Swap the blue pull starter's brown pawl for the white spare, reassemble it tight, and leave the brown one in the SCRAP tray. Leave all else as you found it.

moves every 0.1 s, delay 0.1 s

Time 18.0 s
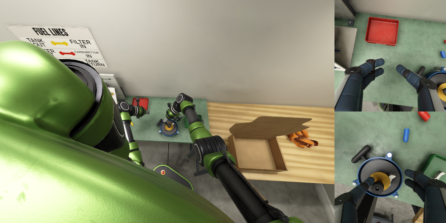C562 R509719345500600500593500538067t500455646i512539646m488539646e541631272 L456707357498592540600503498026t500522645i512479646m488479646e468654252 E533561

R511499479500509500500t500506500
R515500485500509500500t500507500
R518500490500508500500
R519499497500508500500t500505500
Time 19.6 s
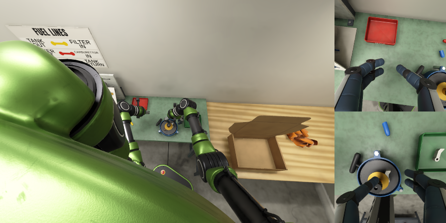C562 R511718344500600501600500500057t500465645i512539646m488539646e543640260 L456707357498592540600503498026t500522645i512479646m488479646e467654253 E533561

R502500471500507500500
R509499477500507500500
R515499484500508500500t500502500
R518499491500508500500t500504500
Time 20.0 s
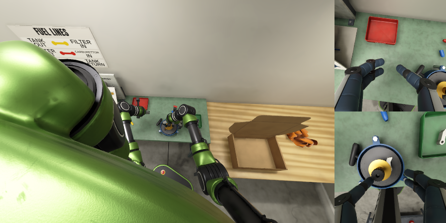C562 R511718336500600500600500491067t500455645i512539646m488539646e545647250 L456706358498591540600503498026t500522645i512479646m488479646e467654254 E533561

R519500497500508500500t500505500
R517499504500508500500t500506501
R515498510500509500500t500506501
R509498516501509499500t500505501
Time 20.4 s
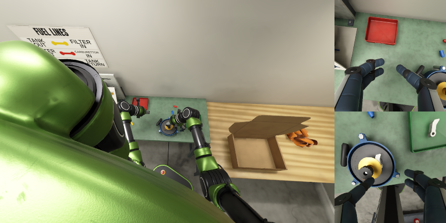C562 R516719334499600499599500483064t500458645i512539646m488539646e547648247 L456707358498591540600503498026t500522645i512479646m488479646e467654254 E533561

R502498519501510499500
R494500517500509499500
R487500514500509500500t500496500
R481500507501509500500t500494500
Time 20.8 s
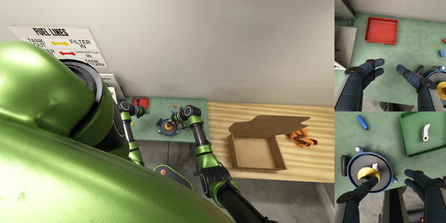C562 R517718339500600500597500474056t500466646i512539646m488539646e546647250 L456707358498591540600503498026t500522645i512479646m488479646e467654254 E533561

R478500499501509500500t500492500
R477500490500508500500t500490500
R479500484500507500500t500489500
R484500482499504500500t500490500
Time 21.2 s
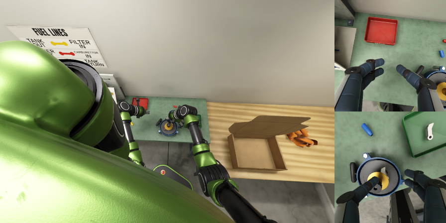C562 R512718341500600501593500463058t500464645i512539646m488539646e544647250 L456707357498592540600503498026t500522645i512479646m488479646e466654253 E533561

R492500487
Rt500500501
Rt500504500
Rt500505500
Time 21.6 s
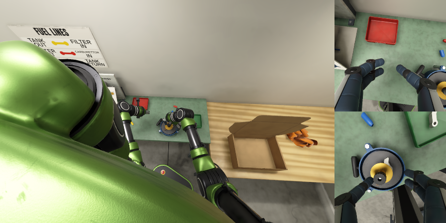C562 R509718338500600500592500460067t500455645i512539646m488539646e544648247 L456707358498591540600503498026t500522645i512479646m488479646e468654254 E533561

hold
Rt500505500
R500499497t500505500
R500499491500502500500t500505500
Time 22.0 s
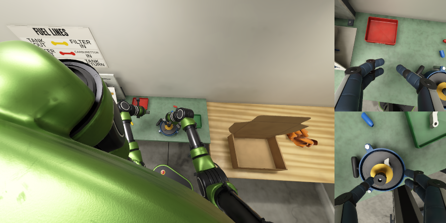C562 R508718337500600500592500460064t500457646i512539646m488539646e544648247 L456707358498592540600503498026t500522645i512479646m488479646e467654253 E533561

R501500485500503500500
R505500480500504500500t500505499
R510500479500505500500t500506499
R516499483500505500500t500507499
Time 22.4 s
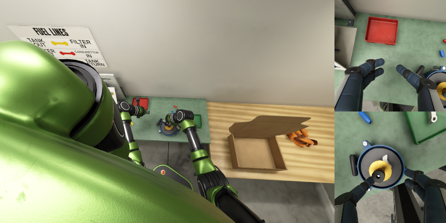C562 R509718334500600500591500458065t500457646i512539646m488539646e544649243 L456707358498592540600503498026t500522645i512479646m488479646e467654253 E533561

R520499490500505500500t500508500
R521499499500505500500
R519499506500506500500
R513499513500506500500
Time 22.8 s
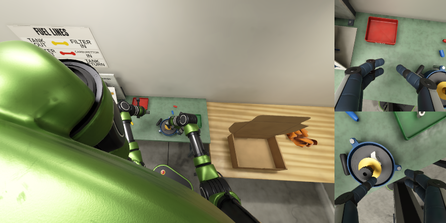C562 R514718331500600500588500453058t500464645i512539646m488539646e547651239 L456707358498591540600503498026t500522645i512479646m488479646e467654254 E533561

R507499516500505500500t500499500
R498499516500505500500t500496500
R492499515501505500500t500494500
R485499511501505500500t500493500
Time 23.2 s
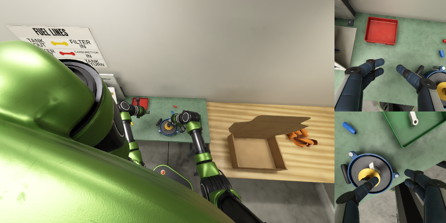C562 R516718336500600500585500448055t500466645i512539646m488539646e546650243 L456707358498591540600503498026t500522645i512479646m488479646e467654254 E533561

R480500506500505500500t500491501
R476500498500504500500t500489501
R476500490500504500500t500488501
R479500480499504500500t500490500
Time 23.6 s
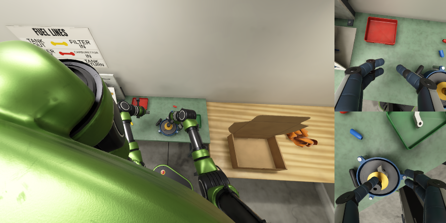C562 R512718339500600501582500443058t500463645i512539646m488539646e544649245 L456707358498591540600503498026t500522645i512479646m488479646e466654253 E533561

R487500476500504500500
R496499476500504500500t500501500
R505499478500504500500t500504500
R512499483500505500500t500505500
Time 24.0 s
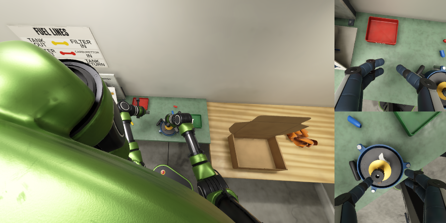C562 R508718333500600500579500439068t500454645i512539646m488539646e545651240 L456707358498591540600503498026t500522645i512479646m488479646e468654254 E533561

R516499488500505500500t500506500
R519499495500505500500t500507500
R520499503500505500500t500508500
R518499511501506500500t500506500
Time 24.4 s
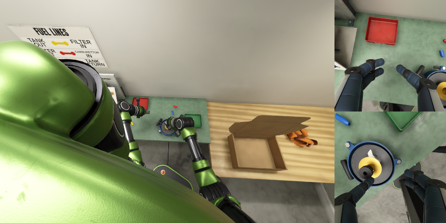C562 R511718328500600500576500435065t500457646i512539646m488539646e546653234 L456707358498591540600503498026t500522645i512479646m488479646e467654254 E533561

R514499517501506500500
R505500519500506500500t500499500
R497500519500506500500t500497500
R488499515500505500500t500495500
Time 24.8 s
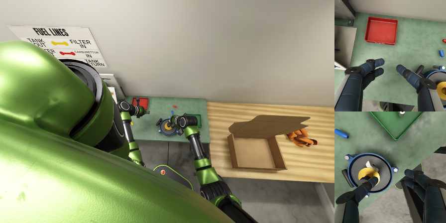C562 R515718333500600500572500430056t500466645i512539646m488539646e546652238 L456707358498591540600503498026t500522645i512479646m488479646e466654254 E533561

R481499510500505499500t500494500
R477499503500505500500t500492501
R475499495500504500500t500490501
R476500485500504501500t500491501
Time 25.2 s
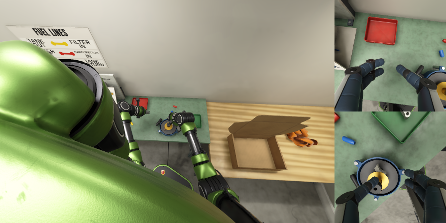C562 R512718337500600500568500426057t500465645i512539646m488539646e544650241 L456707358498591540600503498026t500522645i512479646m488479646e466654253 E533561

R482500479500503500500t500496500
R491499477500504500500t500501500
R500499477500504500500t500502500
R508499481500504500500t500503500
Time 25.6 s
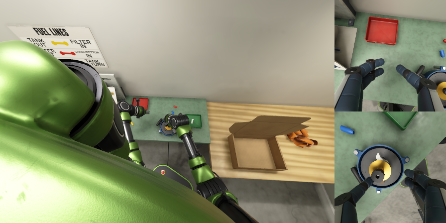C562 R506718333500600500564500423067t500455646i512539646m488539646e544652237 L456707358498591540600503498026t500522645i512479646m488479646e468654253 E533561

R514500484500505500500t500504500
R518499491500505500500t500506500
R521499498500505500500t500507499
R520499507500506499500t500506499
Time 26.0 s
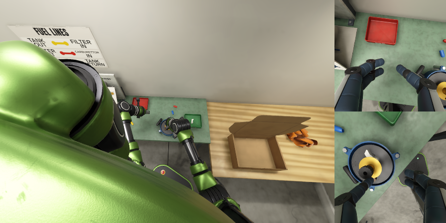C562 R508718327500600500561500420066t500456646i512539646m488539646e546653231 L456707358498591540600503498026t500522645i512479646m488479646e467654254 E533561

R517499515500507499500t500503500
R508500518500506500500
R500500520500505500500t500498500
R492499521500505500500t500497500
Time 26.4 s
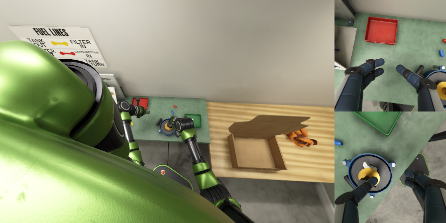C562 R513718330500600500556500417058t500464645i512539646m488539646e546653233 L456707358498591540600503498026t500522645i512479646m488479646e467654254 E533561

R485499521500505500500t500494500
R475500519t500494501
R469501515t500495501
R474500509t500498500
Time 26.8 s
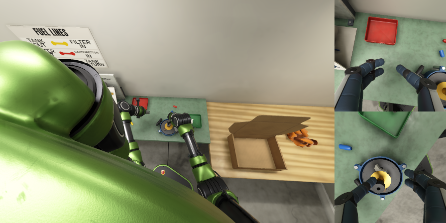C562 R510718337500600500551500414061t500461645i512539646m488539646e543651240 L456707358498591540600503498026t500522645i512479646m488479646e467654254 E533561

Rt500501500
R495499500501500500500t500501500
Rt500501500
hold
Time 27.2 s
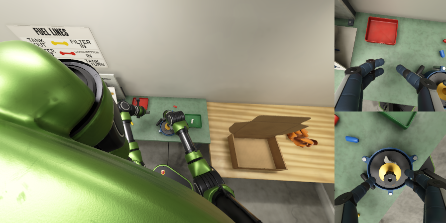C562 R504718340500600500551500414062t500459646i512539646m488539646e541649244 L456707358498591540600503498026t500522645i512479646m488479646e467654253 E533561

hold
hold
Rt500504500i500496500m500496500
Rt500505500i500495500m500495500
Rt500505500i500495500m500495500
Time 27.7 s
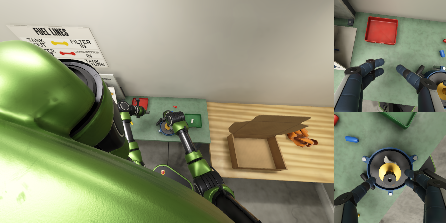C562 R503718340500600500551500414061t500460645i512538646m488538646e541649244 L456707358498591540600503498026t500522645i512479646m488479646e467654254 E533561

Rt500505500i500495500m500495500
Rt500505500i500495500m500495500
Rt500505500i500495500m500495500
Rt500505500i500495500m500495500
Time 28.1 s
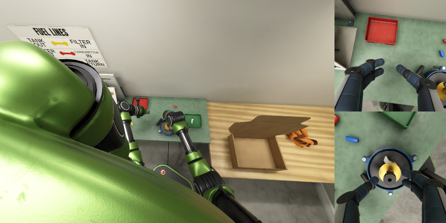C562 R503718340500600500551500414049t500467646i512532647m488532647e541649244 L456707358498591540600503498026t500522645i512479646m488479646e467654254 E533561

Rt500505500i500495500m500495500
Rt500505500i500495500m500495500
Rt500505500i500495500m500495500
Rt500505500i500495500m500495500
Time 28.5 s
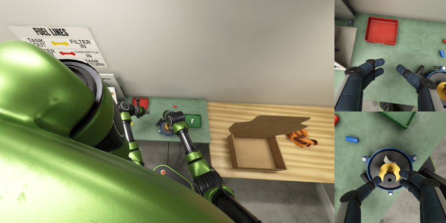C562 R503718340500600500551500414037t500473646i512527647m488527647e541649244 L456707358498591540600503498026t500522645i512479646m488479646e467654254 E533561

Rt500505500i500495500m500495500
Rt500505500i500495500m500495500
Rt500505500i500495500m500495500
Rt500500499i500495500m500495500
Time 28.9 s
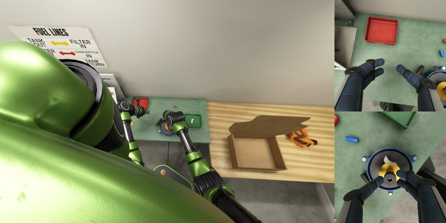C562 R503718340500600500551500414025t500478646i512520647m488520647e541649244 L456707358498591540600503498026t500522645i512479646m488479646e467654254 E533561

Rt500499500i500495500m500495500
Ri500498500m500495500
Ri500501500m500495500
Rt500502500i500499500m500499500
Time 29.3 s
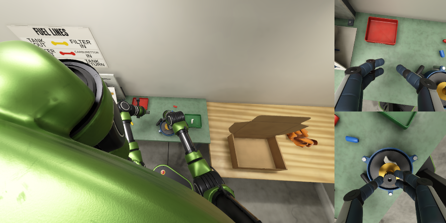C562 R503718340500600500551500414022t500477646i512517647m488515647e541649244 L456707358498591540600503498026t500522645i512479646m488479646e467654254 E533561

Rt500509497i500494498m500496498
Rt500515494i500489496m500491496
Rt500518493i500486495m500487495
R500499499500497500500t500514495i500488496m500489496
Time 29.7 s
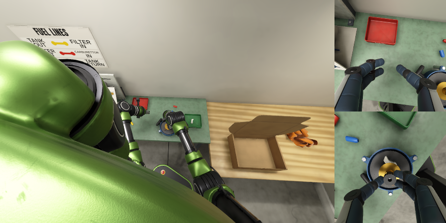C562 R503718340500600500551500414019t500479645i512516646m488515647e541649244 L456707358498591540600503498026t500522645i512479646m488479646e467654254 E533561

R500499499500481500500t500510497i500490497m500491497
R501499499500463500500
R501499499500448500500
R500498499500440500500t500512496m500491496
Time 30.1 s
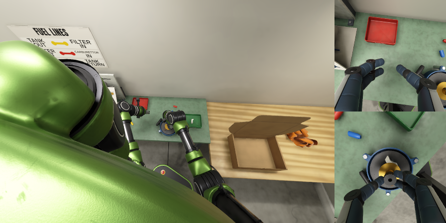C562 R504718340501600500564499423018t500480645i512515647m488515646e541649245 L456707358498591540600503498026t500522645i512479646m488479646e467654254 E533561

R500498499500437501500t500514495i500489496m500490496
R500498499500436501500t500515494i500488495m500489495
R500497499500436502500t500516494i500487495m500488495
R499497499500436501500
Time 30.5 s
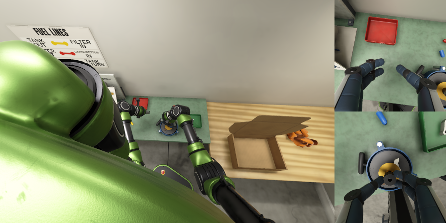C562 R504718340502600500598499481018t500480645i512515646m488514646e541644254 L456707358498591540600503498026t500522645i512479646m488479646e467654253 E533561

R499497499499436501500
R499497499499439501500
R499496499499455501500
R499497498499474501500
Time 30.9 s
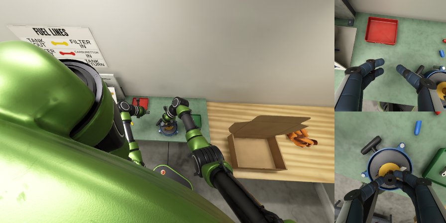C562 R504718340501600501587499550018t500480645i512515646m488514646e538634268 L456707358498591540600503498026t500522645i512479646m488479646e467654253 E533561

hold
hold
hold
hold
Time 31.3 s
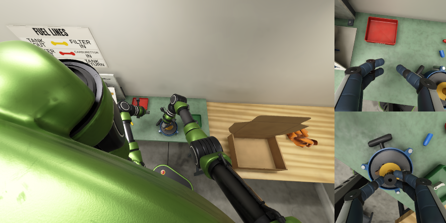C562 R504718339500600500573500568018t500480645i512515646m488515646e536629273 L456707357498591540600503498026t500522645i512479646m488479646e467654253 E533561

R499494499
R499490499
R500486498
R503486497502501500500 L503499497499500500500
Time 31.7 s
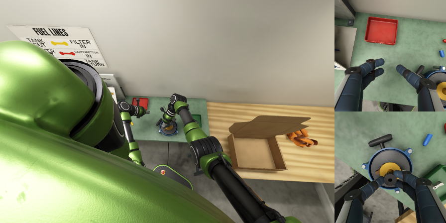C562 R503716340500600500573500568018t500480645i512516646m488515646e536630273 L456707357498591540600503498026t500522645i512479646m488479646e467654253 E533561

R514488495507503501500t500510497i500490496m500491497 L518499493495501500500
R528490491513506503500 L536499487490503500500
R540494486522510507500 L554498480486505499500
R547496483529512510500t500513496i500489496m500489496 L567498475484508499500
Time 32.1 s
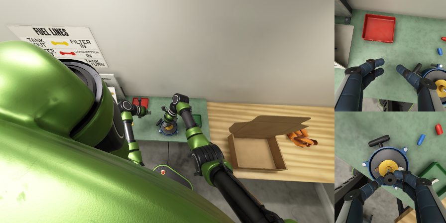C562 R507712339499600506575497566018t500480645i512515646m488515646e540637265 L461707356498593536600503497026t500522645i512479646m488479646e466654252 E533561

R555497480531516511500t500515494i500487495m500488495 L574499472485509498500
R563497479528521510500m500487495 L577501471486510498500
R570498479520526509500 L575507472485509500500
R574499479511529507500 L571514475481508502500
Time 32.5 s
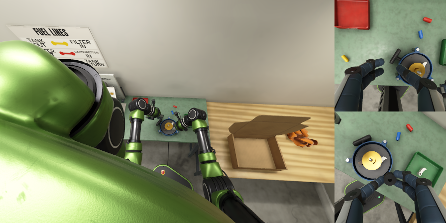C562 R523712335492593537585488551018t500480645i512515646m488514646e550652237 L483707348501598520599501487026t500522645i512479646m488479646e459654253 E533561

R576500480504530506500 L555521481483506502500
R577502480500530505500 L535526488488504501500
R577506480498529504500 L517522493
R575510479498527502500
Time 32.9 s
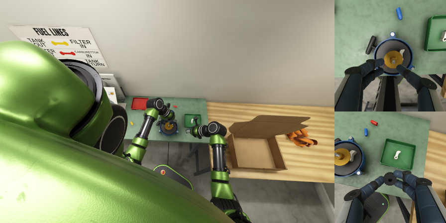C562 R550712327499589546598492516018t500480645i512515646m488514646e553655218 L503714340499600501598501479026t500522645i512479646m488479646e457655262 E533561

R564518481500523502500
R550525485502518502500
R531524490
R516515495502506500500t500513495m500488495
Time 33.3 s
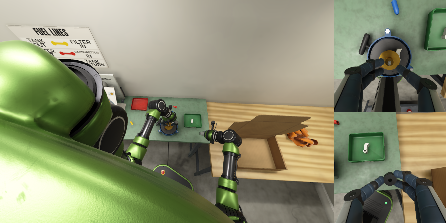C562 R569716322507589545600495493018t500480645i512515646m488514646e554656216 L504716340500600500598500479026t500522645i512479646m488479646e457655263 E533561

R506506498t500512496i500489496m500490496
Rt500510497i500490496m500491497
hold
hold
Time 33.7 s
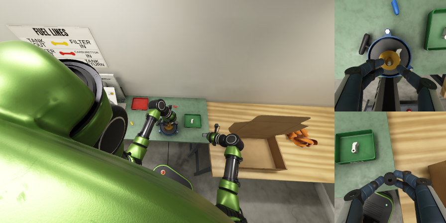C562 R573720321509588546599496488018t500480645i512515646m488514646e553656214 L504716340500600500598500479026t500522645i512479646m488479646e457655262 E533561

L499506500500501500500
L499513500
L499517500
L499517500
